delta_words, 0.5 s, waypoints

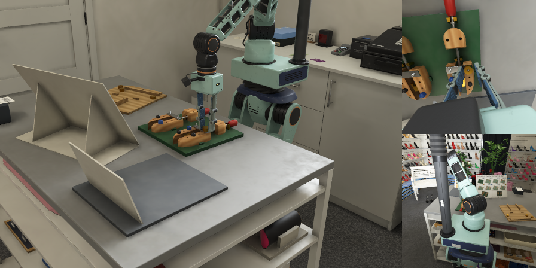R 25 565 1373, 1 100 -2, 76 -2 -65, 32. Base. Camera 638, 0 40 92, 100 -1 0

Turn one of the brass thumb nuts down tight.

R left 1 down 1 ccw 40 tipleft 1 B500500500
